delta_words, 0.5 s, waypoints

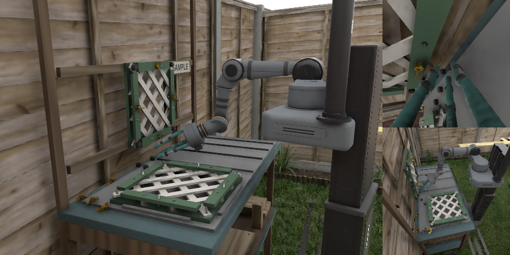R -146 424 1391, -90 43 1, 22 45 86, 36. Base. Camera 476, 0 22 98, 100 1 0

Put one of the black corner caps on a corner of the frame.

R left 19 down 9 away 2 ccw 6 tipleft 4 B500500500
